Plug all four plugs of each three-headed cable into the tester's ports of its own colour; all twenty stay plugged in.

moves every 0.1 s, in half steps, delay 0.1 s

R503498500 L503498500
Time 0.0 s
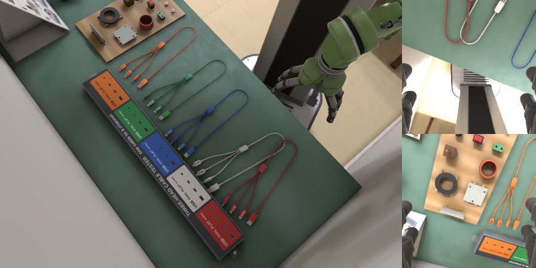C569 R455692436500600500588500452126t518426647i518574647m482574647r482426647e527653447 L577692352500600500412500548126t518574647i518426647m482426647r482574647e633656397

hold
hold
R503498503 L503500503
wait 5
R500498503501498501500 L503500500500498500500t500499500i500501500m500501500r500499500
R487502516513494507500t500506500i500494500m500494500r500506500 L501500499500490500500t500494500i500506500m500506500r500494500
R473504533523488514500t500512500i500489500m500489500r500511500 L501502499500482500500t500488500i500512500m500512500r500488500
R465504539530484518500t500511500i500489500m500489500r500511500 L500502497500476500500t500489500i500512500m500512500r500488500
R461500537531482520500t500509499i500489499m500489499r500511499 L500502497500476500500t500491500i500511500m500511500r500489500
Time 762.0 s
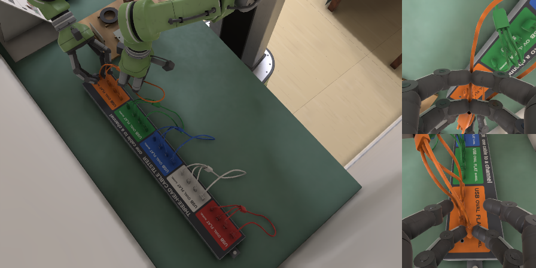C569 R444726382552561440423501436033t518475646i518524646m482510648r482490648e465672475 L470713373485599505471500404000t518509632i518495632m482494632r482507632e538670417

R505500521481500486500
R505502521481500486500
R505502514487500491500
hold
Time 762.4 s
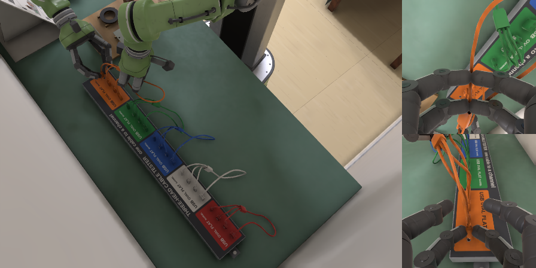C569 R444726386557548433423501436033t518475646i518524646m482510648r482490648e464675478 L470713373485599505471500404000t518509632i518495632m482494632r482507632e538670417

hold
hold
R500496493508500506500m500499499r500501499
R501494486516500512500m500499500r500501500
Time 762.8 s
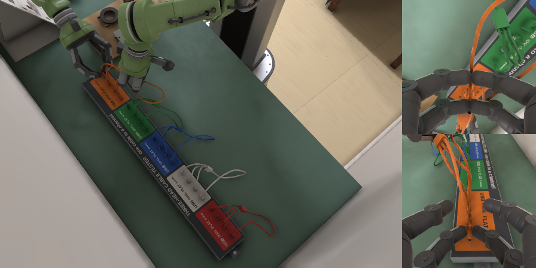C569 R444726385556549434423501436033t518475646i518524646m482510648r482490648e464675477 L470713373485599505471500404000t518509632i518495632m482494632r482507632e538670417

R500494480520500517500t500499500i500501500m500501500r500499500
R500498483519500514500t500498500i500502500m500501500r500499500
R501498488513500509500t500497500i500503500m500502499r500498499
Rt500496500i500504500m500503499r500498499
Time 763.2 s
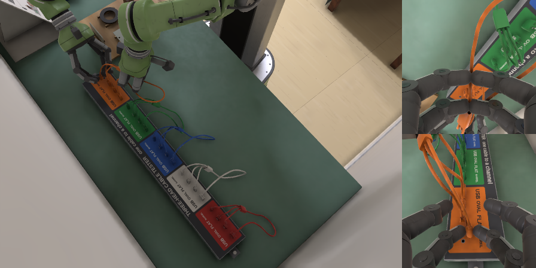C569 R444726382551562441423502436037t518473646i518526646m482512648r482488648e465672474 L470713373485599505471500404000t518509632i518495632m482494632r482507632e538670417

Rm500503500r500497500
Rt500499500i500501500m500505500r500495500
Rt500502500i500498500m500509499r500491499
R502498501t500504500i500497500m500510499r500489499
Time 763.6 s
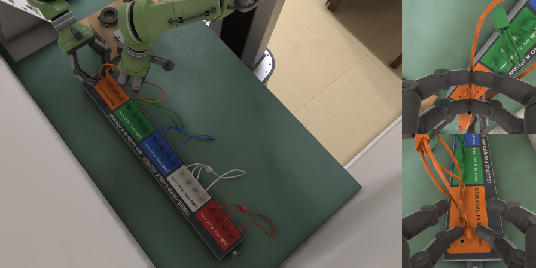C569 R444726382551563441423502436041t518471646i518528646m482517648r482483648e465672474 L470713373485599505471500404000t518509632i518495632m482494632r482507632e538670417

Rt500504500i500496500r500492499
R503498500m500504500
hold
hold
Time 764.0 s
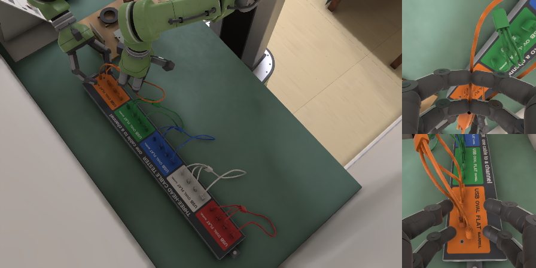C569 R444726382551563441423502436033t518475646i518524646m482524647r482476647e465672474 L470713373485599505471500404000t518509632i518495632m482494632r482507632e538670417

hold
Rm500489501r500510501
hold
Rm500488500r500511500
Rm500490499r500511499
hold
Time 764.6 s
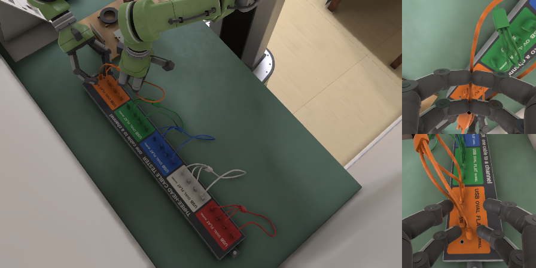C569 R444726382551563441423502436033t518475646i518524646m482514648r482485647e465672474 L470713373485599505471500404000t518509632i518495632m482494632r482507632e538670417

hold
Rm500494498r500506499
Rm500491496r500509497
Rm500489495r500511496
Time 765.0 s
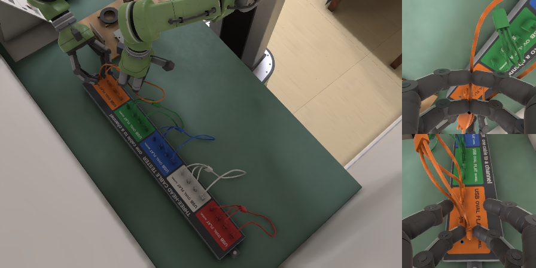C569 R444726382551563441423502436033t518475646i518524646m482511648r482489648e465672474 L470713373485599505471500404000t518509632i518495632m482494632r482507632e538670417

Rm500487494r500513494
Rm500485494r500515493
Rm500484493r500516492
R503498502498500499500
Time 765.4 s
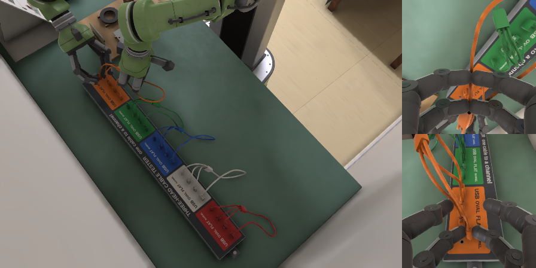C569 R444726382551562441423502436033t518475646i518524646m482510647r482490647e465672474 L470713373485599505471500404000t518509632i518495632m482494632r482507632e538670417

R504498508492500494500
R504498515485500489500
R505500521481500486500
R504502518482500487500
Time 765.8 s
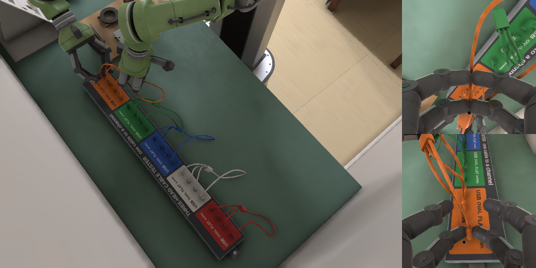C569 R444725383554556437423501436033t518475646i518524646m482510647r482490647e465673476 L470713373485599505471500404000t518509632i518495632m482494632r482507632e538670417

R505504514489500492500
hold
R502498501498500499500
hold
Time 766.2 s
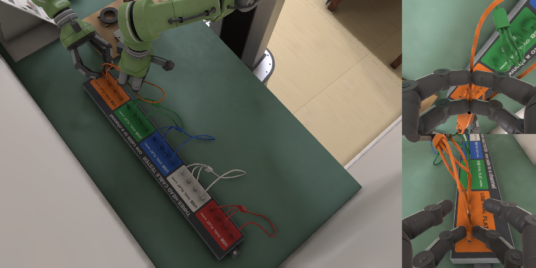C569 R445726385557548433423501436033t518475646i518524646m482510647r482490647e464675478 L470713373485599505471500404000t518509632i518495632m482494632r482507632e538670417

hold
R504500501
hold
R503502502
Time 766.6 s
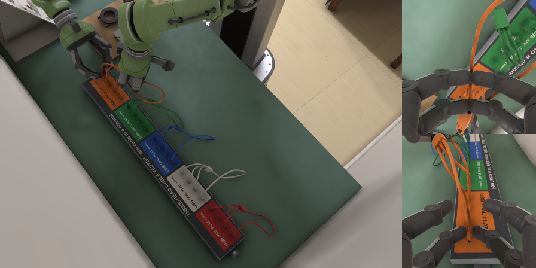C569 R445726385557548433423501436033t518475646i518524646m482510647r482490647e464675477 L470713373485599505471500404000t518509632i518495632m482494632r482507632e538670417

hold
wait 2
R502500501
hold
hold
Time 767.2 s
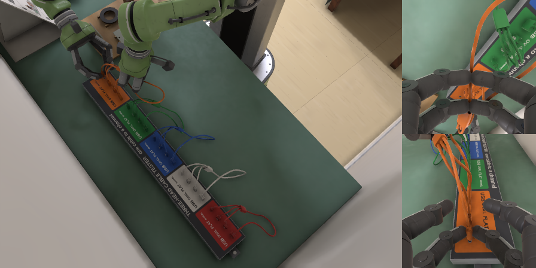C569 R445726385557548433423501436033t518475646i518524646m482510647r482490647e464675477 L470713373485599505471500404000t518509632i518495632m482494632r482507632e538670417

R503500502
hold
hold
L503500502
R500500503 L503504502
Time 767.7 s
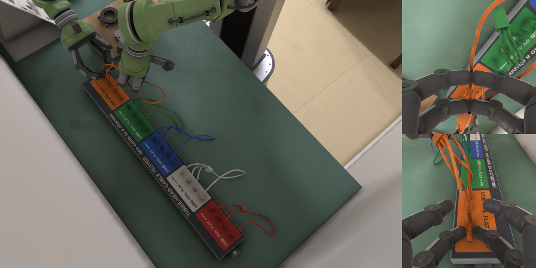C569 R445727385557548433423501436033t518475646i518524646m482510647r482490647e464675477 L470713373485599505471500404000t518509632i518495632m482494632r482507632e538671417

L502504501
R502502501 L503504500
hold
R503504502
